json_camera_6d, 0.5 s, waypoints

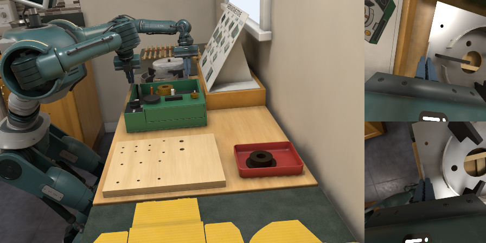R -232 -188 1578, 7 72 70, 100 -9 0, 3. L 26 -228 1618, 9 99 8, -100 9 0, 3. Base. Camera 506, -8 -91 -41
{"right": {"position": [-0.232, -0.188, 1.578], "rotation": [-0.058, -0.693, 0.719, 0.996, -0.087, -0.005], "gripper": 0.003}, "left": {"position": [0.026, -0.228, 1.618], "rotation": [0.010, 0.079, -0.997, -0.996, 0.086, -0.003], "gripper": 0.003}, "base": [0.000, 0.000, 0.000]}

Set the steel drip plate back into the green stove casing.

{"right": {"position": [-0.234, -0.259, 1.530], "rotation": [-0.058, -0.692, 0.719, 0.996, -0.085, -0.002], "gripper": 0.000}, "left": {"position": [0.021, -0.300, 1.570], "rotation": [0.014, 0.079, -0.997, -0.997, 0.083, -0.007], "gripper": 0.000}, "base": [0.000, 0.000, 0.000]}
